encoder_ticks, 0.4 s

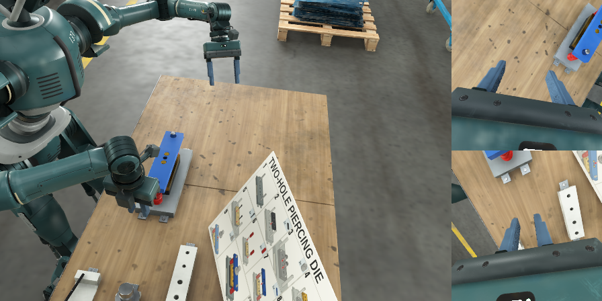R joints 85 52 -79 96 -83 91 -51, 480 -232 156, -2 19 -98, 100 9 -1, 26. L joints 70 73 -56 104 -79 75 -25, 482 303 212, 32 -44 -84, -81 -58 0, 72. Torso joints 379. Base. Camera 876 -784 925, -24 71 -66, 93 37 6
3018,2640,1151,3141,1099,3085,1472,26,2841,2877,1410,3237,1155,2906,1765,72,379,0,0,2048

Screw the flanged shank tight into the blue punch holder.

3020,2663,1132,3020,1033,3141,1044,26,2841,2876,1410,3236,1155,2906,1765,72,379,0,0,2048
